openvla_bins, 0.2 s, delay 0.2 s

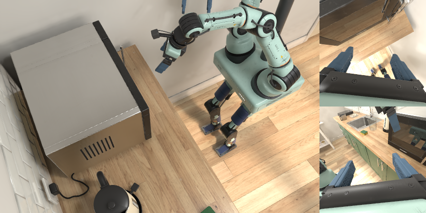R 152 -400 1259, -9 99 -10, -100 -9 2, 94. L 10 -184 1170, -41 36 84, 19 -86 47, 94. Camera 1242, -1 -48 -88

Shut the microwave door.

done
